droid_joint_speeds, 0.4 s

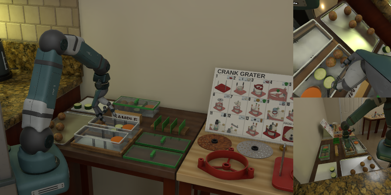R joints -38 19 107 55 -92, 428 246 72, 39 -46 -80, -52 60 -60, 32, tips 15 14 125, 15 79 126, 6 44 74. Torso joints 487. Base. Camera -136 -1217 797, 43 82 -38, 89 -46 -1

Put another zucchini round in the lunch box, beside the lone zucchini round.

[-0.02, 0.00, 0.00, 0.00, 0.02, 0.67, 0.000, 0.000, 0.000, 0.000, 0.000, 0.000, 0.000, 0.000, 0.000, 0.000, 0.000, 0.000, 0.000]
